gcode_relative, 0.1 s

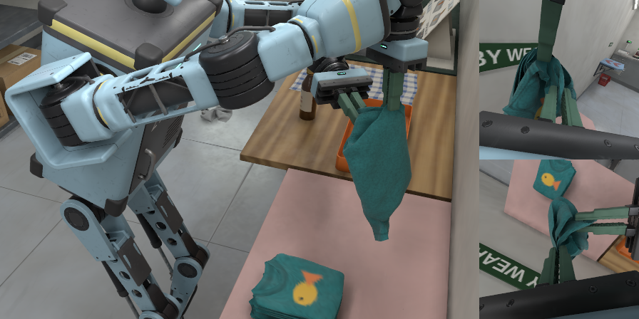R 577 -48 1228, 11 -13 -98, -64 75 -17, 4. L 526 -36 1178, 56 -81 -17, -82 -57 1, 10. Base. Camera 599 -904 1703, -28 75 -60, 94 35 0

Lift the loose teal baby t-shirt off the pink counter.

T1 G91 G1 X0.0 Y0.0 Z0.0 A0.0 B0.0 C0.0 S2.2
T2 G91 G1 X0.0 Y0.0 Z0.0 A0.0 B0.0 C0.0 S6.7
